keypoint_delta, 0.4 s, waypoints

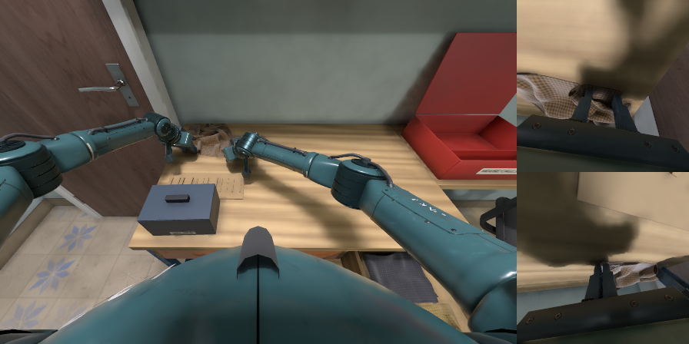R -100 500 539, -36 71 61, -86 0 -51, 3. L -285 500 568, 9 87 48, -98 0 19, 36. Base. Head 0 49. Camera 1297, 0 75 66, 100 0 0

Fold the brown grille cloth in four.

R516502494505500501498500497 L499502496500500498500500498 B500500500
